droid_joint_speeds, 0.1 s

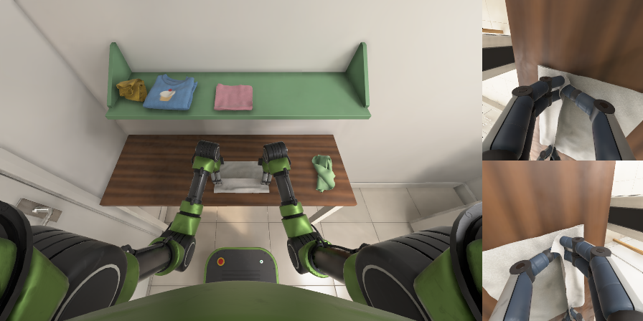R joints -13 5 102 -3 -87 -163, 470 -113 825, -34 7 -94, -94 4 34, 0, tips 0 -8 145, 12 4 146, -12 3 146. L joints -13 6 101 -3 -86 -163, 476 112 824, -34 -7 -94, 94 4 -34, 0, tips 0 6 144, 12 -6 145, -12 -4 145. Torso joints 625. Base. Camera 102 0 1616, 52 0 -85, 0 -100 0

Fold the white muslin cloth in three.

[-0.01, 0.00, 0.03, 0.00, -0.03, 0.01, 0.71, 0.000, -0.024, -0.001, 0.000, 0.015, -0.010, 0.000, -0.003, -0.016, 0.00, 0.00, 0.02, 0.00, -0.02, 0.00, 0.73, 0.000, 0.029, -0.003, 0.000, -0.058, -0.002, 0.000, 0.000, 0.000, 0.000, 0.000, 0.000, 0.00]
